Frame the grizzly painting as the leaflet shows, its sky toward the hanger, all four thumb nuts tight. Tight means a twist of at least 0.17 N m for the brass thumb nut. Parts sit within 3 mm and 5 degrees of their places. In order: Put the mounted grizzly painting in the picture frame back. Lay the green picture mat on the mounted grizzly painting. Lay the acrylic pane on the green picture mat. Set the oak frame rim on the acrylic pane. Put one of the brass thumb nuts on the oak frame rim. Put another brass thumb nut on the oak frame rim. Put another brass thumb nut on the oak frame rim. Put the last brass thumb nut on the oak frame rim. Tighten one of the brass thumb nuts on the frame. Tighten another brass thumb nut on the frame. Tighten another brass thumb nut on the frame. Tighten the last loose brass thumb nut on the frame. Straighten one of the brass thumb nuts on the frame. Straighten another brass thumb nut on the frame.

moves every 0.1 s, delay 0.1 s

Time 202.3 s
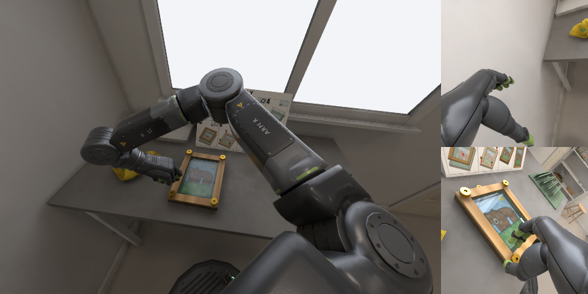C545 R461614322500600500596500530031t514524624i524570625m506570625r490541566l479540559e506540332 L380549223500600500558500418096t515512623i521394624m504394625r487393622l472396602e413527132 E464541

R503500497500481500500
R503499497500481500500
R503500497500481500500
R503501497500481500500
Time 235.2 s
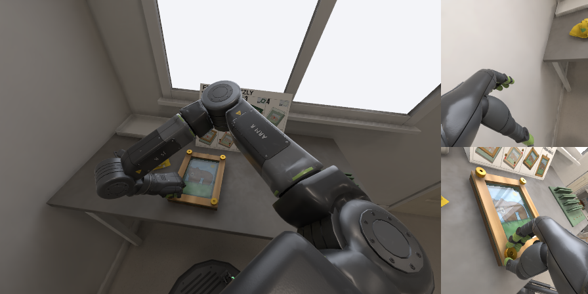C545 R465624315500600500587500549016t515528624i525557626m507560625r490540562l479539556e506548333 L380549223500600500558500418096t515512623i521394624m504394625r487393622l472396602e413527132 E464541

R500499500500530500500r500500497l500500498e498493498
R500499500500529500500
R501499500500528500500t506519495r500501497l500501498
R501499500499522501500
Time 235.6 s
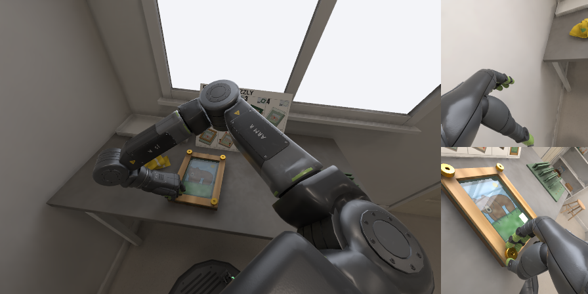C545 R465624315501600500599499511014t511529624i525556626m506560625r490540559l479540553e506548333 L380549223500600500558500418096t515512623i521394624m504394625r487393622l472396602e413527132 E464540

R501499501499512501500t508519495i496489496m500490496l500501498
Rt508522493i496487495m500489495r500501499
Rt509525491i496486494m500487494l500501499
Rt510527490i496484493m499486493r499502499
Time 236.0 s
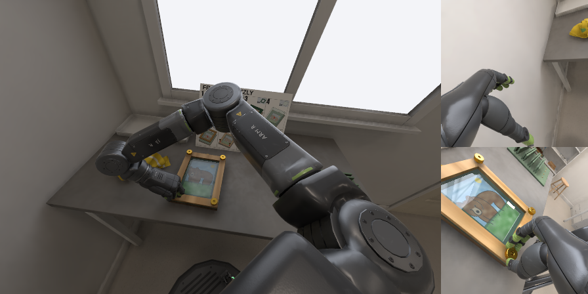C545 R465624315500600499600500495014t511529624i525556626m506560625r490541557l478541551e507549334 L380549223500600500558500418096t515512623i521394624m504394625r487393622l472396602e413527132 E464541

R500499501500504500500
R501499501500523500500
R501499501500540500500t510527490
R501499501500533500500
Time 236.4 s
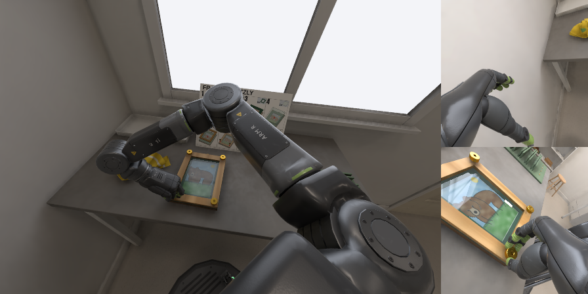C545 R465624315500600500597500476013t512529624i526555626m506560625r490542556l478541551e510550335 L380549223500600500558500419096t515512623i521394624m504394625r487393622l472396602e413527132 E464541

R501499501500516500500
hold
Rt512527490
hold
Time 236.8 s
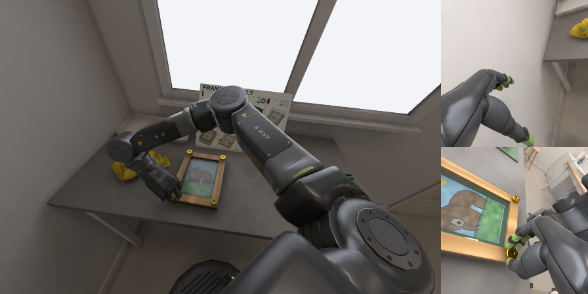C545 R465624315500600500590500456013t511529624i526555625m506560625r490542556l478541551e511551336 L380549223500600500558500418096t515512623i521394624m504394625r487393622l472396602e413527132 E464541

Rt507514496i497492497m500493497
Rt499500500i500499500m500499500
Rt500499500i500501500m500501500
Rt501499500i500502500m500501500
Rt501499500i500502500m500502500
Rt501498500i500503500m500502500
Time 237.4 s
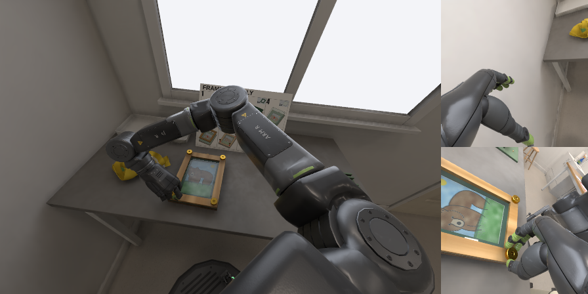C545 R465624315500600500589500455018t511527624i526557626m506562625r490542556l478541551e511551336 L380549223500600500558500418096t515512623i521394624m504394625r487393622l472396602e413527132 E464541

Rt502493500i501513499m500509499r500500503l500500502
Rt503494500i499513499r500499504l500499503
Rt503498500i498509500m500505500r501497504l501498506
Rt502502500r500499505
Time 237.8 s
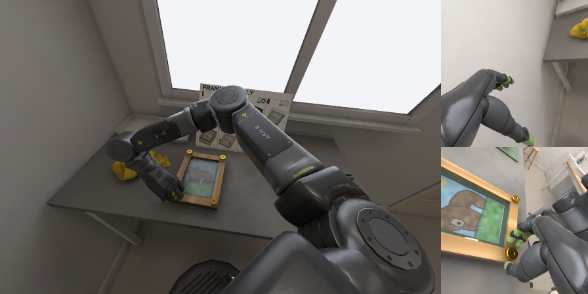C545 R465624315500600500589500455034t513521624i526570625m506570625r490541560l478540555e511551336 L380549223500600500558500418096t515512623i521394624m504394625r487393622l472396602e413527132 E464541

R501500500500492500500i498500500r500499504l500500503
R500500499500477500500r500500504l500500502
R500499499500466500500r500500502l500500502e486491492
R500499499500461500500r500500502
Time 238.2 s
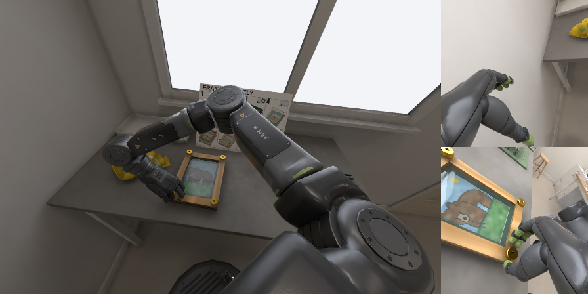C545 R465624314500600500598500480032t514523624i524570625m506570625r490540565l478540558e508550334 L380549223500600500558500418096t515512623i521394624m504394625r487393622l472396602e413527132 E464541

R501499501500465500500
R501499501500471500500
R501499501500480501500t501504500i500496500m501495500
hold
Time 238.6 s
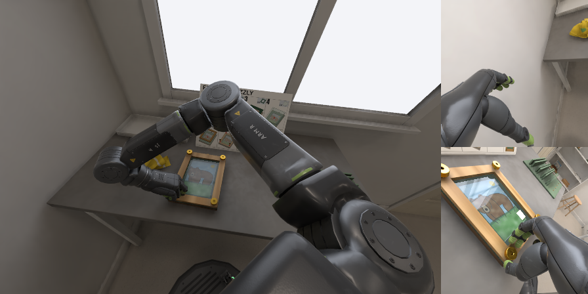C545 R465624315500600500598500522030t514524624i524569625m506569625r490540566l478540559e506547333 L380549223500600500558500418096t515512623i521394624m504394625r487393622l472396602e413527132 E464541

R501499500500498500500i500496500m500495500
R500499501t500498500i500496500m500495500
Ri500496500m500495500
Ri500496500m500495500
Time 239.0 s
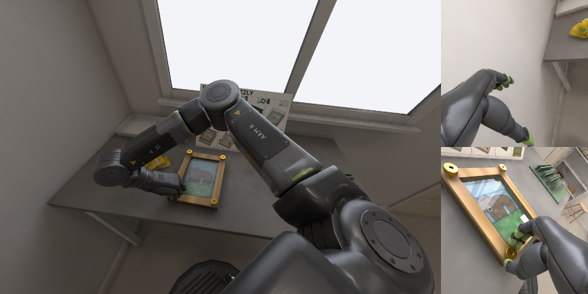C545 R465624315500600500597500524023t515524624i524564625m506562625r490540566l478540559e506547333 L380549223500600500558500418096t515512623i521394624m504394625r487393622l472396602e413527132 E464541

Ri500496500m500495500
Ri500496500m500500499
Ri500496500m500501499
Rt500501500i499500500m500498499
Rt501508499i499497499m500494499r500500499l501500499
Rt502518496i499492497m499490497r500500497l501500498
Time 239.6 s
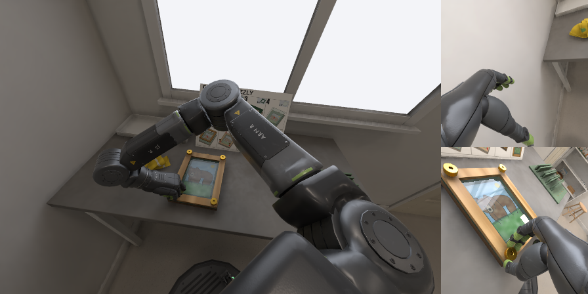C545 R465624315500600500597500523020t515525624i523560625m507560625r490540566l479540559e506547333 L380549223500600500558500418096t515512623i521394624m504394625r487393622l472396602e413527132 E464541

Rt503526492i498487495m499486494l501500497
Rt503526491i498487495m499486493r500500497
Rt502526491i498486495m499484493r500500497l500500498
Rr500500497l500500498
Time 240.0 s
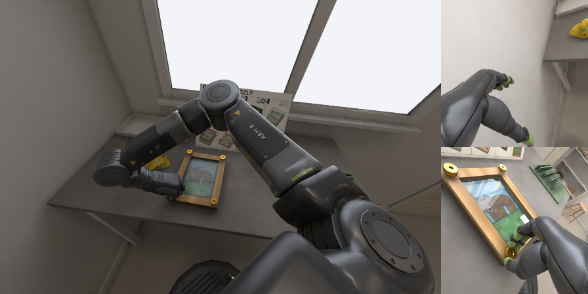C545 R465624315500600500597500523016t515528624i524559625m507559625r490540562l479540556e506547333 L380549223500600500558500418096t515512623i521394624m504394625r487393622l472396602e413527132 E464541

Ri497486495r500500497l500500498
Rr500501497l500501498
hold
R500500500500503500500r500501498l500501498
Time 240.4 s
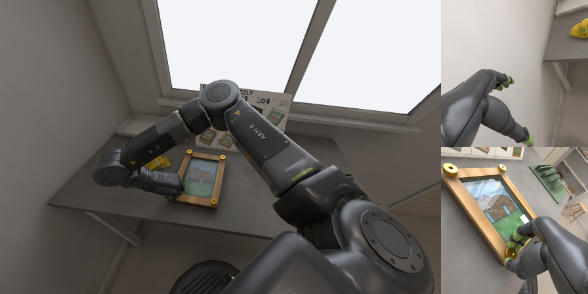C545 R465624315500600500597500523016t515528624i524559625m506559626r490541558l479541553e506547333 L380549223500600500558500418096t515512623i521394624m504394625r487393622l472396602e413527132 E464541

R500500500500522500500
R500500500500541500500
R501500500500543500500t504526491m499484492r499501499l500501499
R501500499500534500500
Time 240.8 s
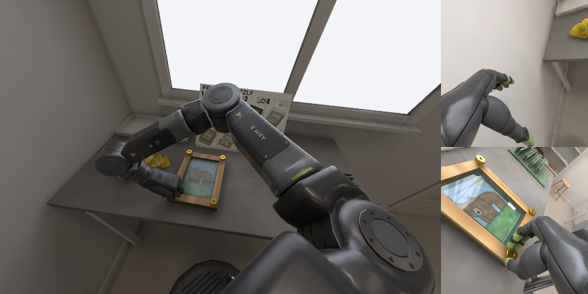C545 R465624315500600500598500481015t512528624i523555624m507560626r490541557l478541552e508550334 L380549223500600500558500418096t515512623i521394624m504394625r487393622l472396602e413527132 E464541

R501500499500519501500t507527490i498492496m498482491r500501499
hold
Rt510527491i499493497r500502499
hold
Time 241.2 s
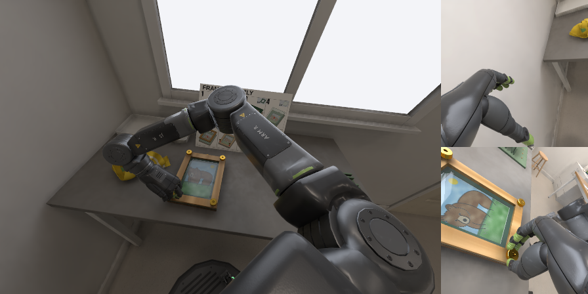C545 R465624315500600500594500465015t511528624i523555624m507560626r490542556l478542551e510551335 L380549223500600500558500418096t515512623i521394624m504394625r487393622l472396602e413527132 E464541

hold
Rt505514497i499496499m499490496r500499500
R500500500t499500500i499500500m500499500
Rt499499500i499501500m500501500
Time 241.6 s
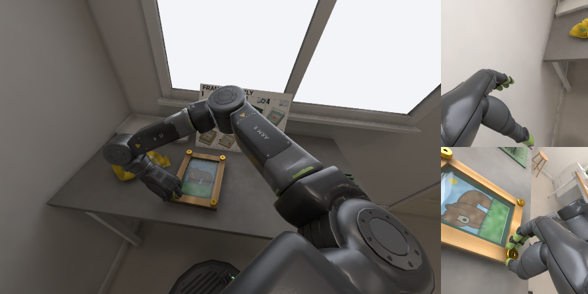C545 R465624315500600500594500465016t511527624i524556625m508561627r490542556l478542551e510551335 L380549223500600500558500418096t515512623i521394624m504394625r487393622l472396602e413527132 E464541

Rt499499500i499502500m500501500
Rt500498499i500502499m500501499
Rt500497499i500502499m500502499
Rt502494500i500510500m499509499r500499504l501498502
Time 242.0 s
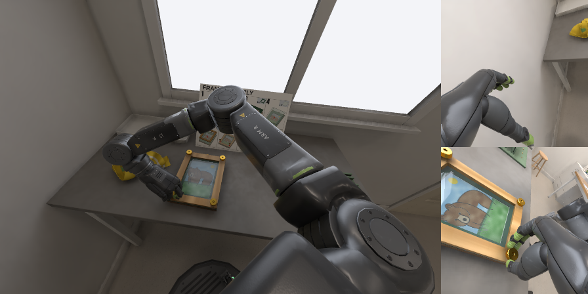C545 R465624315500600500594500465021t510525623i523559624m508564626r490542556l478542551e510551335 L380549223500600500558500418096t515512623i521394624m504394625r487393622l472396602e413527132 E464541

R501499500t503497501i500513501m499509499l500499503
Rt503500501i500510501m499505500r500499507l500498505
Rt503502501i501503501m499500500r500499505
Rr500499504l500500503
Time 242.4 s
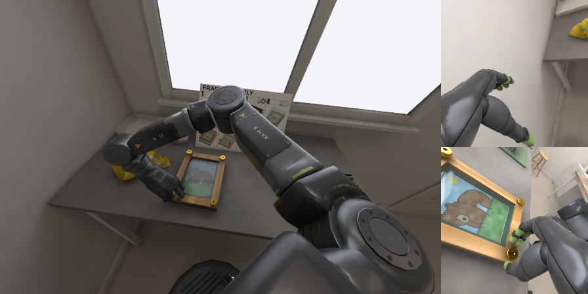C545 R465624315500600500594500465033t514523624i523571625m507571626r490540563l478540556e510551335 L380549223500600500558500418096t515512623i521394624m504394625r487393622l472396602e413527132 E464541

Rt501501500i500499500r500500502l501500502
Rr500500502
Rl500500501
Rl500500501
R501500500500498500500
R501500499500485500500
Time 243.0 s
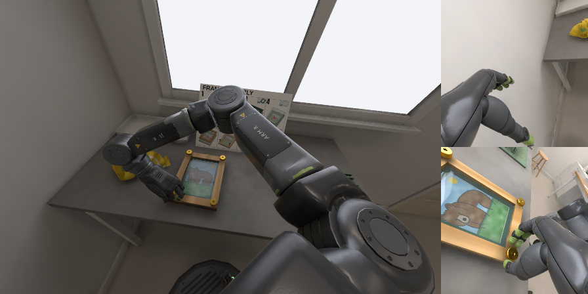C545 R465624315500600500594500466031t515524624i523570625m506570625r490540566l478540559e510551335 L380549223500600500558500418096t515512623i521394624m504394625r487393622l472396602e413527132 E464541

R500500498500471500500l500499501e487492493
R500499498500463500500
R500499500500463500500
R501499501500468500500
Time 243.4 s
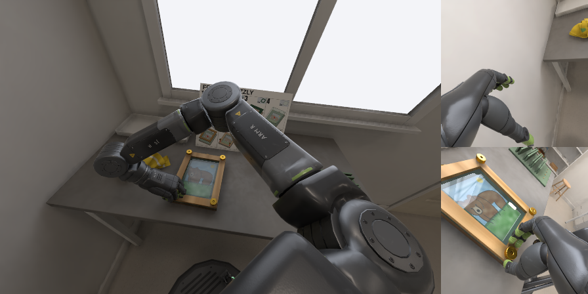C545 R465624314500600500599500511031t515524624i523570625m506570625r490540566l478539560e506547333 L380549223500600500558500418096t515512623i521394624m504394625r487393622l472396602e413527132 E464541

R500499501500475500500t500503500i500498500m500497500
R500499501500486500500t500505500i500496500m500495500
Ri500496500m500495500
Rt500504500i500496500m500495500
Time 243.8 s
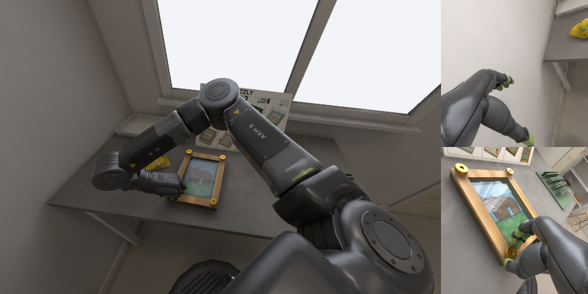C545 R465624314500600499594500534024t515527624i523566625m506566625r490540566l478539560e505546332 L380549223500600500558500418096t515512623i521394624m504394625r487393622l472396602e413527132 E464541

Rt500499500i500496500m500495500
Rt500499500i500496500m500495500
Ri500495500m500495500
Ri500495500m500500499
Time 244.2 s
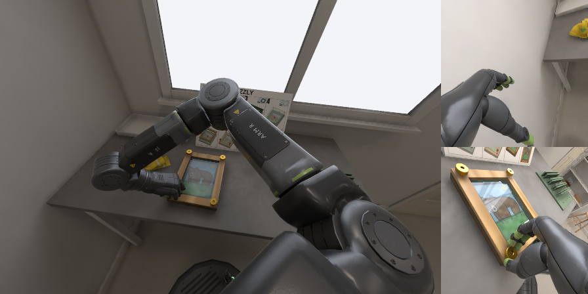C545 R465624314500600500594500533020t515526625i524562625m506561626r490540566l478539560e505546332 L380549223500600500558500418096t515512623i521394624m504394625r487393622l472396602e413527132 E464541

Rt500502500i500499500m500498499
Rt501513497i499496498m500494497r500500499l501501499
Rt502521494i499492497m500490496r500500497l501501497
Rt502521494i498491497m500490496
Rt502520494i498490497m499489496r500500497l501500497
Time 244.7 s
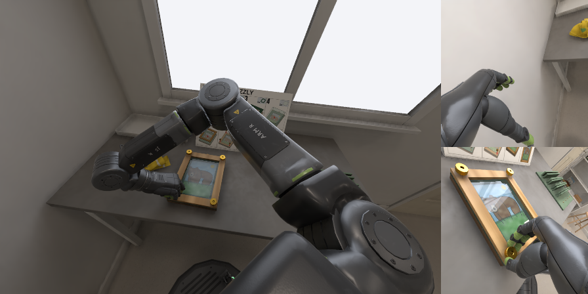C545 R465624314500600500594500533016t515529624i524561625m507560625r490540563l479540557e505546332 L380549223500600500558500418096t515512623i521394624m504394625r487393622l472396602e413527132 E464541

Rr500500497
R501499501500512500500r500500497l500500498
R501500501500533500500m500490496r500500497l500500498
R501500500500544500500
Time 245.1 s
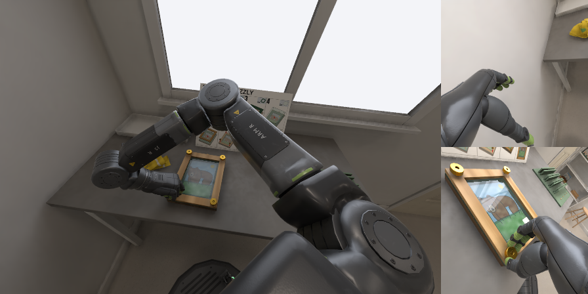C545 R465624314500600500599500514016t512529624i523560625m506560626r491540560l479540554e506548333 L380549223500600500558500418096t515512623i521394624m504394625r487393622l472396602e413527132 E464541

R501499501500539500500t506521493m500489495r500501497l500501498
R501499501500525500500t509524492i498490496m499487494l500501498
R501499501500512500500t512527490i498489495m499485492
Rt514528490m499484492r499501499l500501499
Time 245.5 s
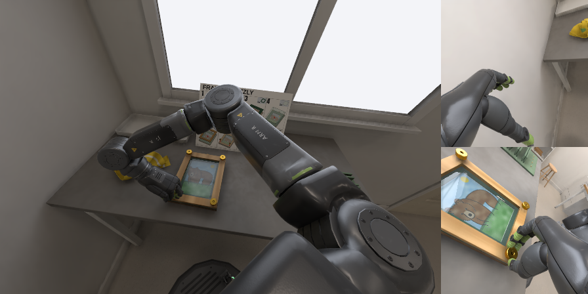C545 R465624314500600500597500476015t507530624i523558625m506561626r491541557l479541552e508550334 L380549223500600500558500418096t515512623i521394624m504394625r487393622l472396602e413527132 E464541

Rl500501499
Rt515528489r499501499
hold
R501499500500507501500
R501499501500516501500t516528489i498489496m498483492r500501499
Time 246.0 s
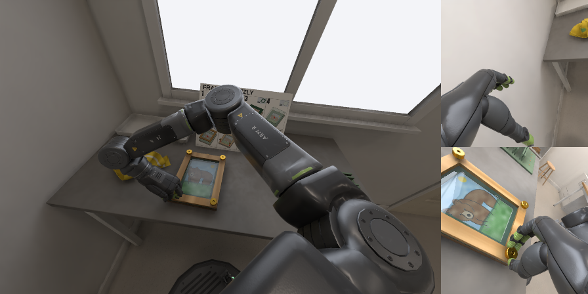C545 R465624314500600500597500475015t508530624i523559624m507560626r490542556l478542551e509550334 L380549223500600500558500418096t515512623i521394624m504394625r487393622l472396602e413527132 E464541

R501499501500517500500
R501499501500510500500
Rt514528489i497485494m501490495r500501500
Rt513527489i496483493m501493496
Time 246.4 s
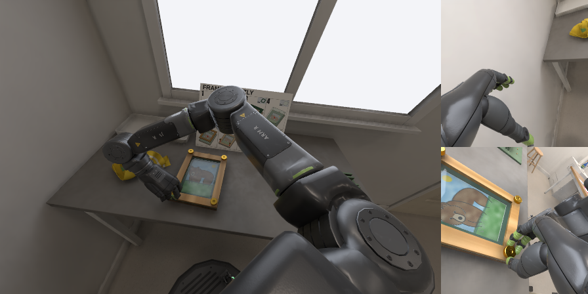C545 R465624314500600500591500459012t512531624i525561625m504555624r490542556l478542551e510551335 L380549223500600500558500418096t515512623i521394624m504394625r487393622l472396602e413527132 E464541

hold
Rt509520494i497488496m500495497
Rt503506499i499496499m500498499
Rt500499500i501500500m500501500
Rt500499500i500501500m500501500
Rt501499500i500502500m500502500
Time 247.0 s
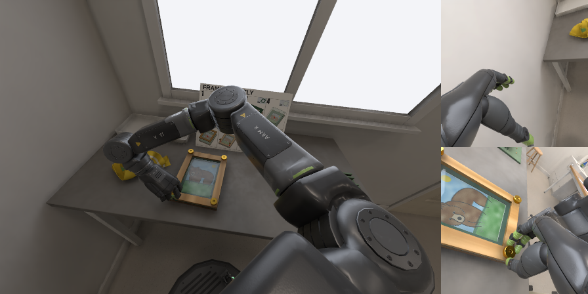C545 R465624314500600500591500459017t512528624i525563626m505557624r490543556l478542551e510551335 L380549223500600500558500418096t515512623i521394624m504394625r487393622l472396602e413527132 E464541

Rt501498500i500503500m500502500
Rt502495499i500506499m500509500r500499502l500499501
Rt503493500i499506500m500514501r500498503
Rt502496500m501511501r500498507l501498505
Rt501500501m501505501l501499504
